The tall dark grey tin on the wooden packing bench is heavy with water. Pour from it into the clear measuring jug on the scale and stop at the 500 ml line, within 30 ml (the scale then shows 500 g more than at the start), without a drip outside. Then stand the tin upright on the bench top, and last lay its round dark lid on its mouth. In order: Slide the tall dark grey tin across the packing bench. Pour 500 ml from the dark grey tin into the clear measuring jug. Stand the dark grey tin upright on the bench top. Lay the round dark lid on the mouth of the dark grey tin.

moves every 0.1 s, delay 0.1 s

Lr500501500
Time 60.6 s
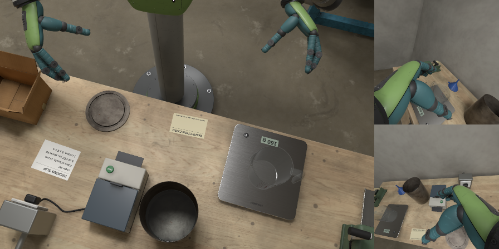C570 R436666355572567484461522411096t515488623i521606624m504606625r487607622l472604602e355687417 L564681360457550425417509554096t515512623i521394624m504394625r487393622l472396602e617720441

L493502494t500494501i500506501m500506500r500506500l500504502
L483505485t500489501i500511501m500512500r500512500l500509504
L472508479t500488501i500512501m500512500r500512500
L465512476t500487500i500512500m500512500r500512500
L461515477500501499500t500488500i500511500m500512500r500512500l501506503
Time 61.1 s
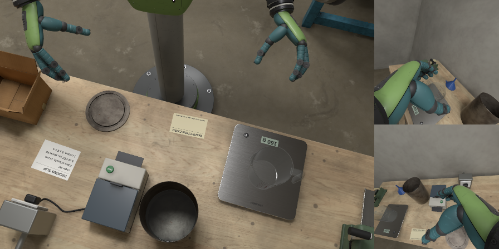C570 R436666355572567484461522411096t515488623i521606624m504606625r487607622l472604602e355687417 L555683353457550425416509554079t515500624i521407626m504406625r488406622l472404606e618710439

L458518479501503497500t500488500i500511500m500512500r500512500l501510503
L457519481502506494500t500488500i500511500m500512500r500512500l501515502
L458519480503508491500t500499500i500503500m500504500r500505500l500510501e479443471
L461517478503510489500t500490499i500505499m500502499r500505500l500507500
L466514477503511488500t499500500i500503500m500503500l500502500
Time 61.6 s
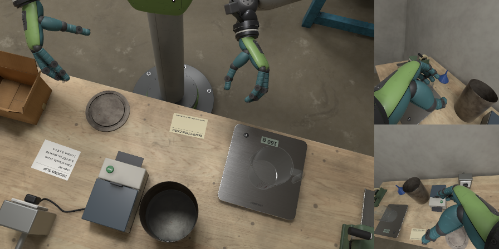C570 R435666355572567484461522411096t515488623i521606624m504606625r487607622l472604602e355687417 L532694341456557431424516562051t515486624i521421626m504421625r488421622l473419609e613676427

L470511478504511487500t500497500i500505500m500505500r500504500l500504500
L474509480504511487500t500498500
L476508481503512487500t501488498i500506499
L479508482503511487500t502475494i500512497m500505498
L481507482504511487500t500498500i500502500m500501500
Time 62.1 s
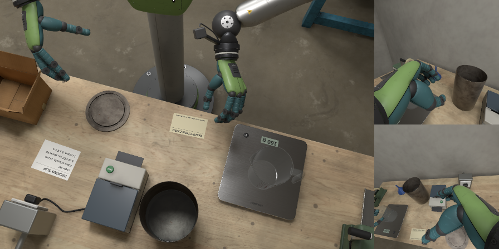C570 R436666355572567484461522411096t515488623i521606624m504606625r487607622l472604602e355687417 L517700330458572444444528578034t515476623i521429625m504426625r488425622l473423609e599659413

L481507482504511487500t499509502i500495501
L482506482503511487500m500498501
L483506483503511487500
L484505483503511488500
L484505483504511488500e481494487
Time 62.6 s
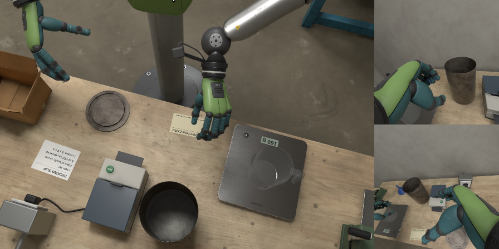C570 R436666355572567484461522411096t515488623i521606624m504606625r487607622l472604602e355687417 L507704321468585458470533589038t515480624i521426625m504426625r488426622l473424609e588651405

L485506482504511487500e483500484
L485506481503512487500e484504482
L486506481503511487500e484506482
L486506480503511487500e482507481
L485506477503511488500e482510480
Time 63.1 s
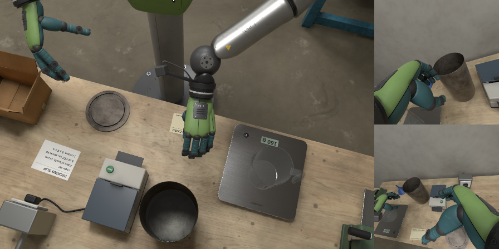C570 R436666355572567484461522411096t515488623i521606624m504606625r487607622l472604602e355687417 L498708310484594471500530595039t515480624i521426625m504426625r488426622l473424609e576651394

L486506475503510488500e479508480
L488506474503508490500e477506483
L490505474501506493500e483512483
L494504481500504497500e492515486
Le498509494
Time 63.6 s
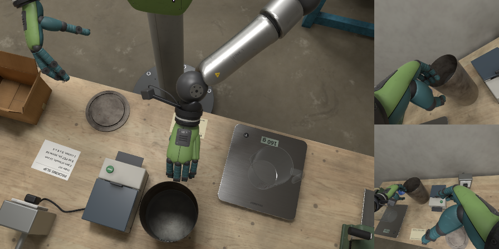C570 R435666355572567484460522411096t515488623i521606624m504606625r487607622l472604602e355687417 L493711298495597476517524595039t515480624i521426625m504426625r488426622l473424609e567655386

L500500499500500500500
hold
hold
L499503495e500506496
L498508488e498516490
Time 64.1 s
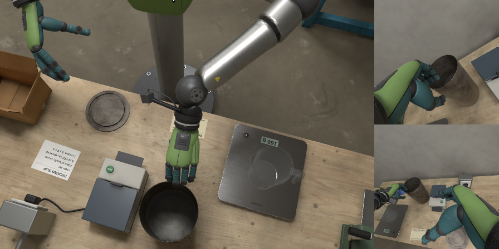C570 R436666355572567484461522411096t515488623i521606624m504606625r487607622l472604602e355687417 L493711296496597476518524595039t515480624i521426625m504426625r488426622l473424609e566657384

L498515486e498522487
L498519488t500498500r500501500e498522489
L498522491t500494500i500505500m500505500r500505500l500504500e498519491
L499523495r500505500e499514494
L499521498t500495500m500505500r500505500l500505500e500510496
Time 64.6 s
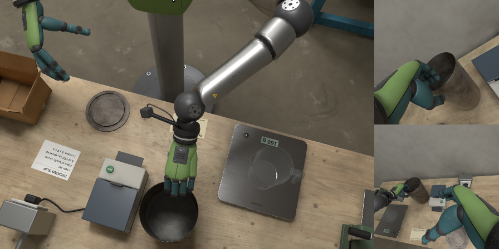C570 R436666355572567484461522411096t515488623i521606624m504606625r487607622l472604602e355687417 L492721290496597477518524595033t515476624i521429625m504429625r488428622l473426609e565667379

L500519500t501500500m500501500r500504500l500505500
L501515501t501492498i500504499m500502499
L501514502t501491498i500505499l500501500
L502509501t501490498m500502500
Lt500493498i500503499m500502500
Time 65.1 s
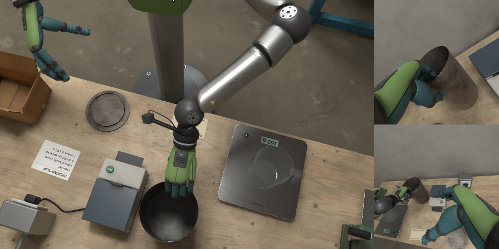C570 R435666355572567484461522411096t515488623i521606624m504606625r487607622l472604602e355687417 L491729290496597476518524595018t516467623i521435624m504433624r488433622l474428609e565672377

Lt500494499i500504500m500503500l499501500
Lt500495499i500504500r500505500
Lt500495499i500504500m500503500
Lt500494498i500505499m500504499r500506500l499501500
Lt500494498i500505499m500504499r500503499
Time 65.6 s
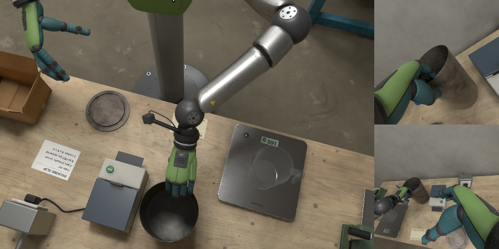C570 R435666355572567484461522411096t515488623i521606624m504606625r487607622l472604602e355687417 L492730290496597476518524595004t516458621i521441624m504437624r488437622l474427609e565672377

Lt501493498i500504499m500504499r500504499
Lt501492498i500504499
Lt501491497i499505499m500503500
Lt501490496i499506498m500503500
Lt501488495i499508497m500504499r500505498
Lt502487494i500508497l499502500
Lt502486494i500509497
L501500501t502485493m500504499
L500499503t502484492i500510496l500502500
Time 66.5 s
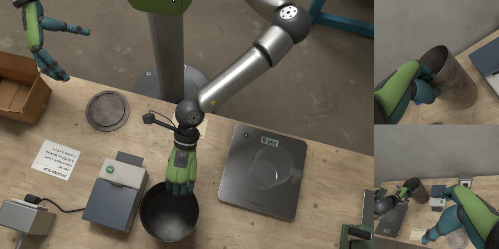C570 R435666355572567484461522411096t515488623i521606624m504606625r487607622l472604602e355687417 L492730290496597476518524595000t516456621i521443624m504442624r487438622l473427609e565672377

L501498505t502483492i500511496m500505498
L502497510t502482491i499512495
L503497515t502481491i499513495m501506497
L503497520t502481490i499515494m501507497r501505498
L503498523t502481490i499517493m501508497l500502500
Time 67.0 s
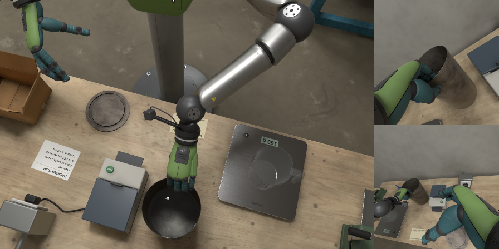C570 R435667355572567484461522411096t515488623i521606624m504606625r487607622l472604602e355687417 L493729294496597476518524595000t516454621i521442625m504442624r487438622l473428609e567671378

L504498526t502480490i499519492m500509496
L505497529t502479489
L506497532t502478488i498520491m500510495r500504499l499502500e515490513
L506497535t502476486i496521490m500511495e513483515
L507497536t503475485l500502500e514486515
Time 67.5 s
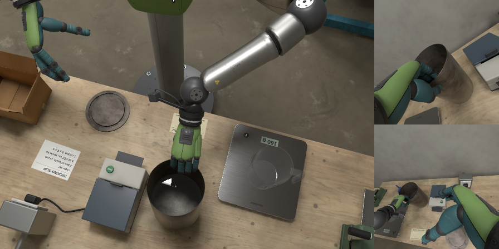C570 R435667354572567484461522411096t515488623i521606624m504606625r487607622l472604602e355687417 L495730307496597476518524595000t517454621i523442625m504442624r488438622l473430609e575668383

L507496536
L506495533t504473484i500522490m502512494r501505498l501502500
L504494531l500502500
L504495527m501512494
L504496523r500504499
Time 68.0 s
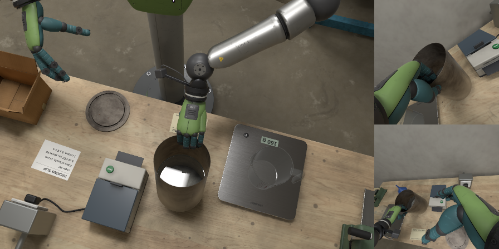C570 R435667355572567484461522411096t515488623i521606624m504606625r487607622l472604602e355687417 L499730324496597476518524595000t515454621i519442625m505442625r488439621l473432609e582665390

L503496521m500512494r500503499l499502500
L503496518i500523489
L502500515
L501502509t503480490i500516493m500508496r500502500
Lt500494497i497505498m500502499r499500500l499500500
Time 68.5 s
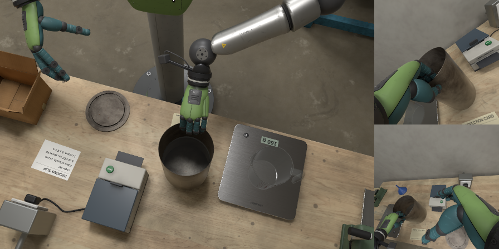C570 R436666355572567484461522411096t515488623i521606624m504606625r487607622l472604602e355687417 L501729333496597476518524595000t516454621i522442625m504443624r488440621l473432610e586664394

Lt499500500i497500500m500499500r500499500l500499500
Lt499502500i499499500m500499500r500498500l500498500
Lt499503500i499500499m500499499r501498500l500498500
Lt499503500i499500499m500499499r500498500l500498500
Lt499509501i499497499m500496499r500495499l499495500
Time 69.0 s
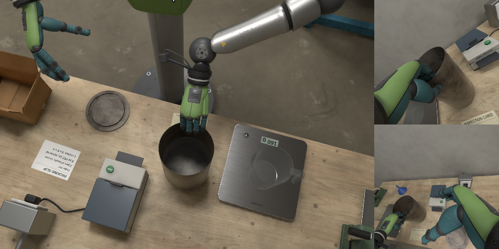C570 R435667355572567484461522411096t515488623i521606624m504606625r487607622l472604602e355687417 L501730334496597476518524595002t516455621i520437626m504438626r488436622l473429610e586664394

Lt499514503i501495499m500494500r500493499l499493500
Lt500514503i501496499m500494499r500494499l500495499
Lt500510502i502498499r500496500l500498499
L500498501t500508501i502497499m501496499r500496500l500498499
L500494501t500511500i502492499m501492500r500493500l500495500
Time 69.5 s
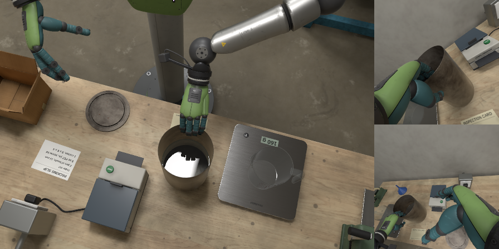C570 R436666355572567484461522411096t515488623i521606624m504606625r487607622l472604602e355687417 L501730334496597476518524595026t515470624i520429625m504430625r488427621l473419609e586664394

L500488501t500512501i501489500m500492501r500493500l499489500
L500481500i500494501m500496501r500496500l500492500
L500476500t500504500i499500501r500501500l500500501e503494507
L500473500i499504501l500505501
L500475500l500507500
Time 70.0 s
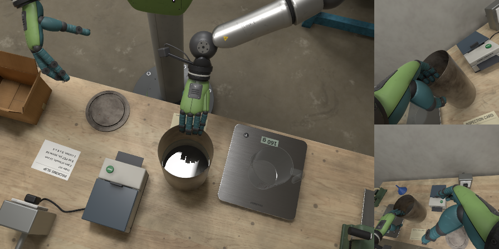C570 R435666355572567484461522411096t515488623i521606624m504606625r487607622l472604602e355687417 L501722335496597476518524595048t515484625i522419625m504422625r488420621l473410609e587662396

L499483500i500501500l499503500
Ll500504500
L500500499l500504500
hold
hold
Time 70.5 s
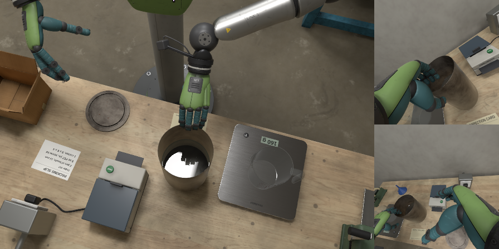C570 R436666355572567484461522411096t515488623i521606624m504606625r487607622l472604602e355687417 L501715335496597476518524595047t515484624i521422626m504422625r488422621l473418609e587659398

hold
Lt500503501i500496500m500499500
Lt500516501i500482498m500489500r500495500l500499500
Lt499532496i500464491m499473496r500484500l498489498
Lt499542487i500457484m500457488r500464493l497474491
Lt499535483i500470486m500461484r500456484l498467484
Lt500521486i500483489r500467485l498467477
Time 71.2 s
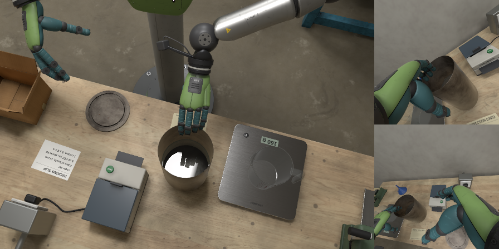C570 R436666355572567484461522411096t515488623i521606624m504606625r487607622l472604602e355687417 L501715335496597476518524595096t514514622i521387618m504395622r488404621l471408607e587659398

Lt501509492m500489493
Lt501504496m500496497r500493496
Lr500497498
hold
L502499499
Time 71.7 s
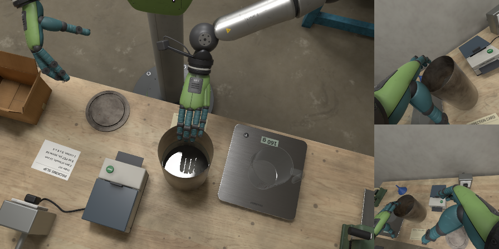C570 R436666355572567484461522411096t515488623i521606624m504606625r487607622l472604602e355687417 L501715335496597476518524595096t515537606i521371607m504370608r488369605l469376585e587659398

L505498498499499501500
L508497496499497502500e504498506
L512495495499496502500e505496508
L515493494499496502500e507496511
L519493492499495503500e509496513
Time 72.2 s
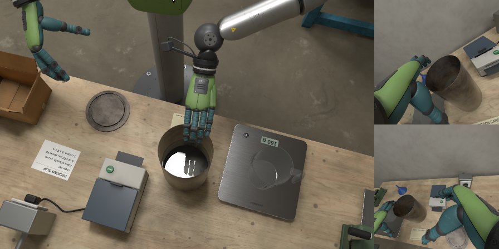C570 R435666355572567484461522411096t515488623i521606624m504606625r487607622l472604602e355687417 L505713333494597475513526596096t515537606i521371607m504370608r488369605l469376585e589658401

L522491491499494504500e510496515
L524490491498493505500e511497517
L527489491498492506500e513497519
L530488491498492507500e513498521
L532488492498492508500e515500522
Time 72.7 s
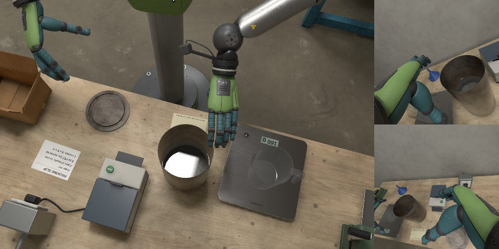C570 R435666355572567484461522411096t515488623i521606624m504606625r487607622l472604602e355687417 L520707327487595470497530595096t515537606i521371607m504370608r488369604l469376585e597656412

L535488492497491509500e515502524
L536488493497490510500e515504524
L537488494497490511500e516506525
L537490495497491512500e516509525
L536491496497491514500e516512525
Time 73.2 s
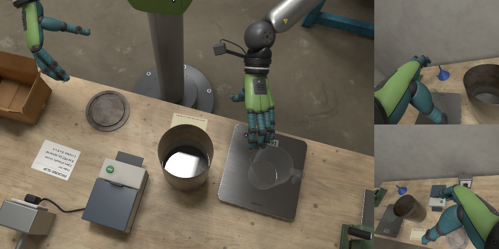C570 R436666355572567484461522411096t515488623i521606624m504606625r487607622l472604602e355687417 L537701324476590463476532592096t515537606i521371607m504370608r488369604l469376585e604658422

L535493497497492515500e515515523
L534495497497492516500e515517522
L532497497497493517500e514520520
L527499498497494518500e513523517
L523501498498495518500e512525514
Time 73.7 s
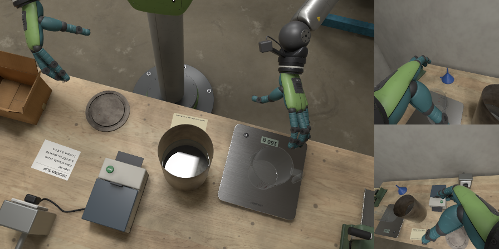C570 R436666355572567484461522411096t515488623i521606624m504606625r487607622l472604602e355687417 L556698321454575452453525585096t515537606i521371607m504370608r488369604l469376585e614670437

L519503497498496519500e510527511
L514504496497497519500e509528508
L508505495497498519500e507529504
L502506493497499519500e505529500
L497507492497501519500e504529496
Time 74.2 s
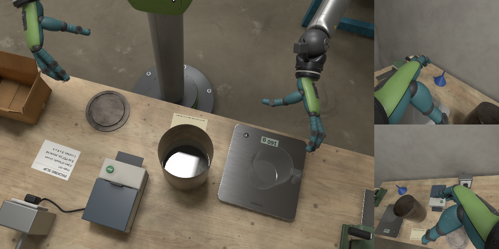C570 R436666355572567484461522411096t515488623i521606624m504606625r487607622l472604602e355687417 L562699319435554447443511581096t515537606i521371607m504370608r488369604l469376585e618682441

L493507491497502517500e502526494
L489506490496503516500e500524490
L485507490496504515500e499522488
L481507490496505513500
L478507490496506512500
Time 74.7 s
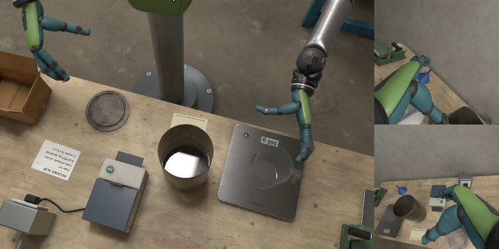C570 R436666355572567484461522411096t515488623i521606624m504606625r487607622l472604602e355687417 L556701314419527449447499585096t515537606i521371607m504370608r488369604l469376585e619696437

L476508492497506510500e496513483
L474506493497507509500e495508483
L472503494497508508500e494506482
L471505496497509506500e494505482
L472504498497509505500e494503483
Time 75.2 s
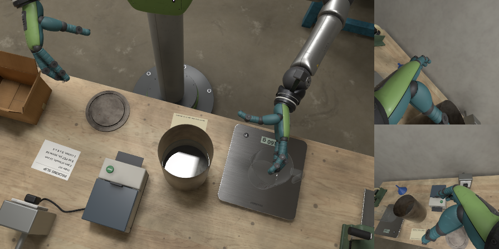C570 R436666355572567484461522411096t515488623i521606624m504606625r487607622l472604602e355687417 L541704310409509460459496591096t515537606i521371607m504370608r488369604l469376585e616703427

L473502499498508505500e494500484
L474502500498508504500
L474502502498508503500
L477501502499508502500
L480501502499508501500
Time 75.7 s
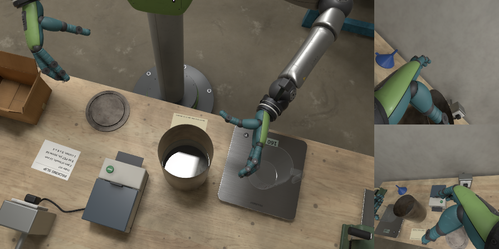C570 R436666355572567484461522411096t515488623i521606624m504606625r487607622l472604602e355687417 L526705311403501475475498597096t515537606i521371607m504370608r488369604l469376585e612703418

L482501503499507501500
L484502504499506500500
L486501503499505500500
L489500502500504500500
L491501502500504500500
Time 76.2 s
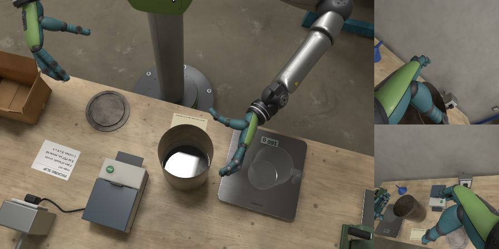C570 R436666355572567484461522411096t515488623i521606624m504606625r487607622l472604602e355687417 L517705313401500487487500599096t515537606i521371607m504370608r488369604l469376585e610700412

L493500502
L495500502500502500500
hold
hold
hold
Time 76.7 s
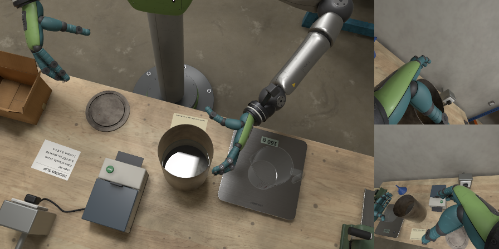C570 R436666355572567484461522411096t515488623i521606624m504606625r487607622l472604602e355687417 L514705314400500491491500600096t515537606i521371607m504370608r488369604l469376585e609698410

R501516502
R502532505499500499500
R503543505498501498500
R505549505497502497500
R508555502495503495500 L500502499500500499500
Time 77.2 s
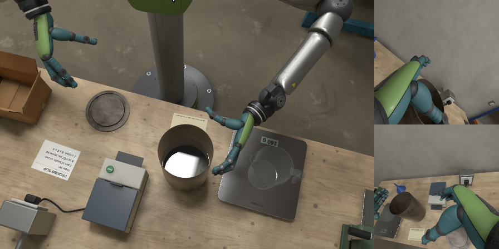C570 R437681356573566482460520411096t515488623i521606624m504606625r487607622l472604602e352694420 L514705314400500491491500600096t515537606i521371607m504370608r488369604l469376585e609698410

R509554499493503493500 L501503498501499499500
R511551497491504491500e492535519 L502504496502498498500
R514547495489506489500e496536516 L503505496502497498500
R514539493488506488500 L504506495502496497500
R514531492488506488500 L505508494503496497500
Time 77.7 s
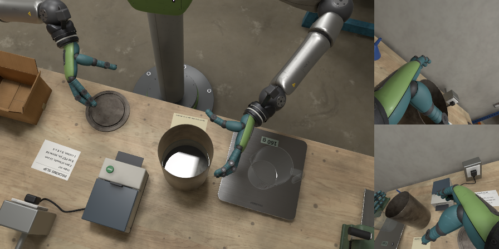C570 R443708354580549466455512412096t515488623i521606624m504606625r487607622l472604602e347714430 L515707312401503487487498599096t515537606i521371607m504370608r488369604l469376585e609698410

R513525492488507488500 L505507494503496497500
R514521491488507488500 L505509494503495496500
R514518491487507488500 L506509494503495496500
R516517491487507488500 L506509494503495496500
R522520490488507488500e536554504 L507509493503495496500
